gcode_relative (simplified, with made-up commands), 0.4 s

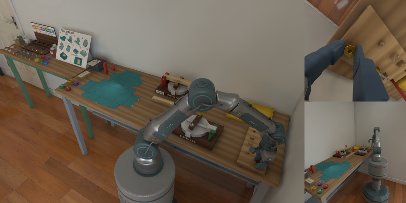R 350 -478 50, 14 8 -99, 83 54 16, 24. Base. Camera -508 -497 987, 60 50 -62, 63 -78 -2

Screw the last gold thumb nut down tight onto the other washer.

G91 G1 X-1.3 Y80.3 Z21.4 A0.1 B0.2 C12.5 S0.0
